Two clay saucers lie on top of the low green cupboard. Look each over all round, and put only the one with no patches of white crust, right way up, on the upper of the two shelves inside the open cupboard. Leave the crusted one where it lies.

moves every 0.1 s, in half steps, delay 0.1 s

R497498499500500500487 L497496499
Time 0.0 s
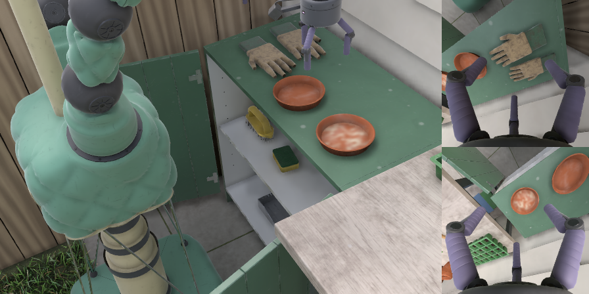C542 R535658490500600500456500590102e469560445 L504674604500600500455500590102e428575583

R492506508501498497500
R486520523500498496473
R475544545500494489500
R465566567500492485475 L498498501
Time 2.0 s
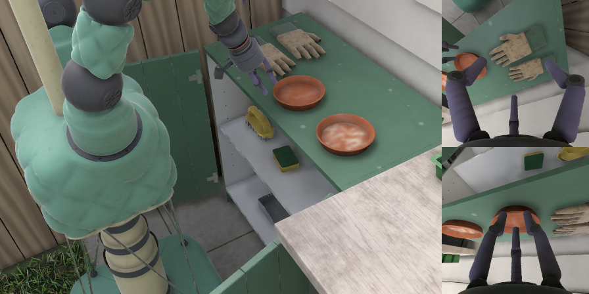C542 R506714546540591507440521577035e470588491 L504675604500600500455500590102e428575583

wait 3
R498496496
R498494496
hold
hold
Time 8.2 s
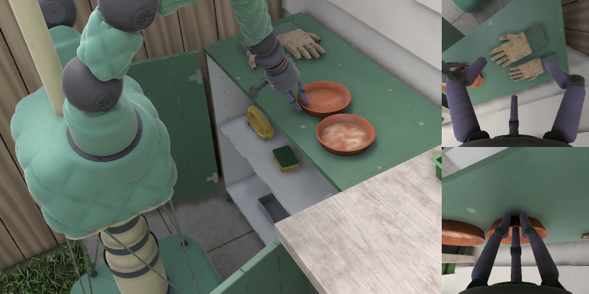C542 R529726537540591507440520577012e483600485 L504675604500600500455500590102e428575583

R499494498
R498484496e505492502
R496470495
R494450496
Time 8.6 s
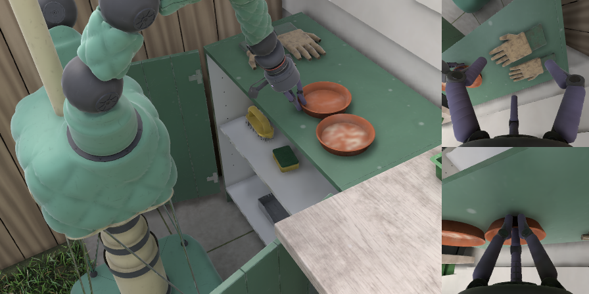C542 R528726537539592507439520577012e483599485 L504675604500600500455500590102e428575583

R495438498
R492434497
R494446496
R497464497
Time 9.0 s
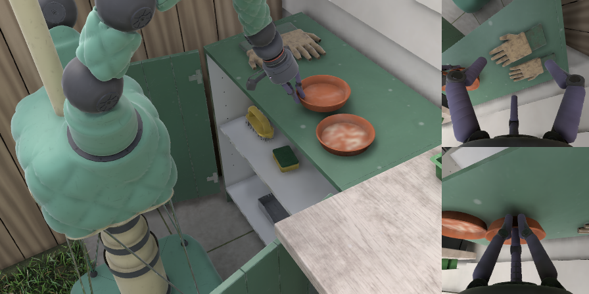C542 R527718536538592507439519577012e482592483 L504674604500600500455500590102e428575583

hold
R500488500
hold
hold
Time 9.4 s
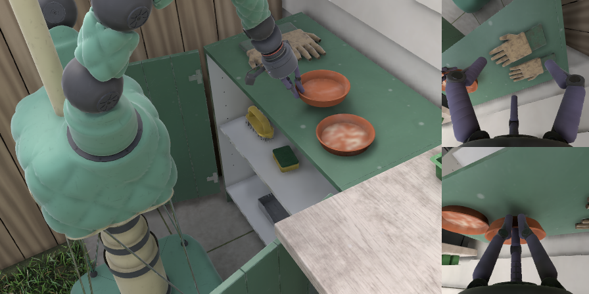C542 R527715536538592507439519577012e481590482 L504675604500600500455500590102e428575583

R497492499501500493500
hold
R489492494
R472492486
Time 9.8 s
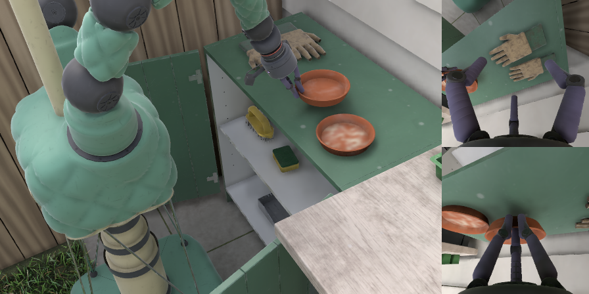C542 R527715536540592507440520577012e480590481 L504675604500600500455500590102e428575583

R446492470500500496500
R419490456
R398492443
R388492438
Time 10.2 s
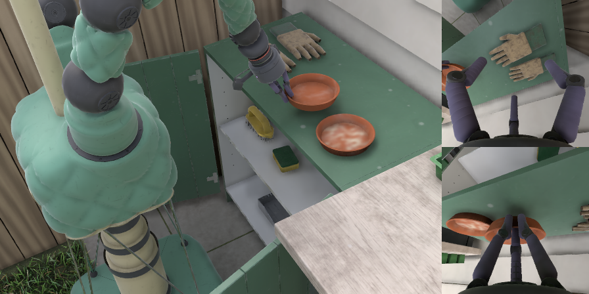C542 R517714531540591507440520577012e476588479 L504675604499600500455500590102e428575583

R386492439
R386492439
R387496437e450478473
R387502437e453488476 Le507504501
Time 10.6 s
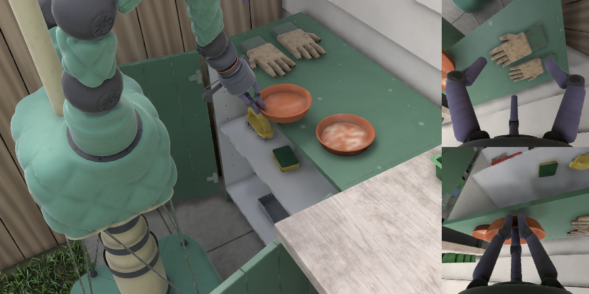C542 R497714520540591508440520577012e466583472 L504675604499600500455500590102e428575583

R391518437e458504483 Le507504501
R402540441e463528489 Le507504501
R419566447
R444590458e512578523 Le504502500
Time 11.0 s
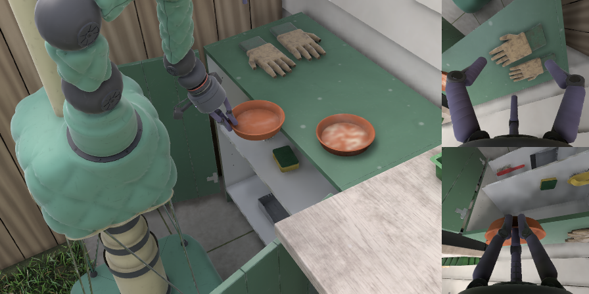C542 R478719509540591507440520577012e458583469 L504674604499600500455500590102e428575583

R469606472e542596543
R490614480e566610550 Le503500503
R505616491e566620538 Le503502503
R516618496
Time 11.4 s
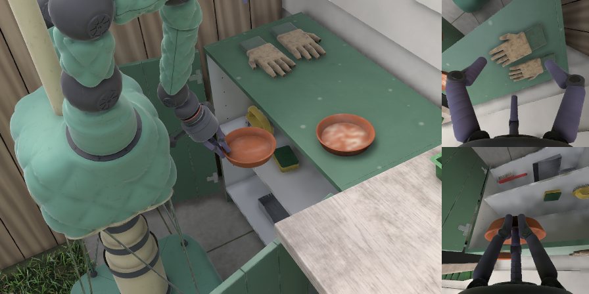C542 R473739504540591507439520577012e463598474 L504674604500600500455500590102e428575583

R524616501
R533614506
R539614510
R544612512
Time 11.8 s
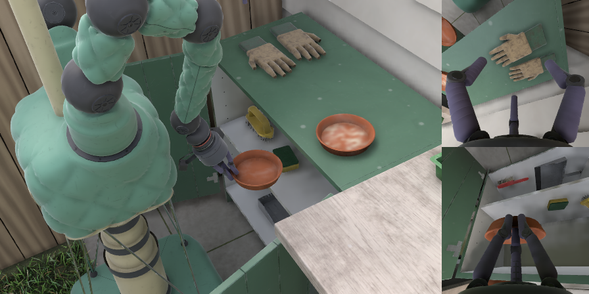C542 R478762505540592507439520577012e472621477 L504674604500600500455500590102e428574583

R545610514
R545608514
R542598513
R534578510
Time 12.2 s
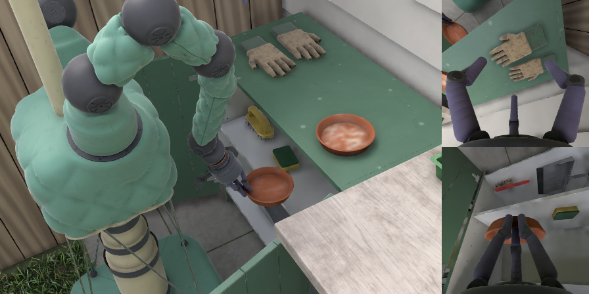C542 R486783508539592507439520577012e476642477 L504675604500600500455500590102e428574583

R524550505
R512522504
hold
hold
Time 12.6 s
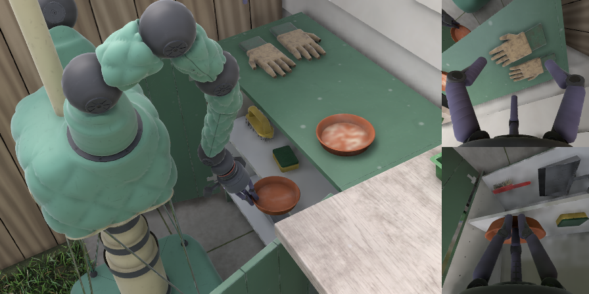C542 R490792509540592507440520577012e477654477 L504675604500600500455500590102e428574583

R499492498
hold
R507496501
R524504510
R549514523
